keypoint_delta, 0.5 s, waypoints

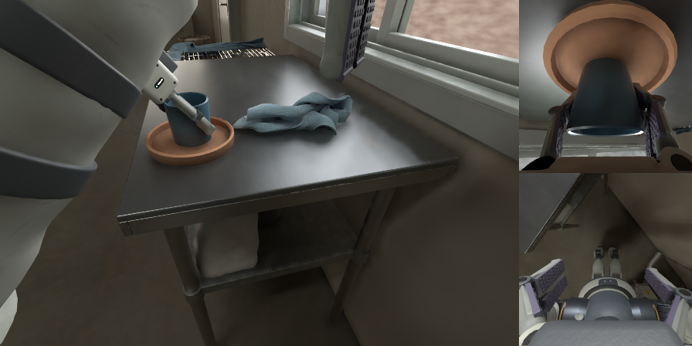R 104 38 112, 0 100 0, 86 0 -51, 120. L -129 215 455, 42 81 40, -69 0 72, 77. Head 31 37. Camera 264, 0 61 80, 100 0 0

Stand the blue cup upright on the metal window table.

R500500500 L487463548484499498487499529
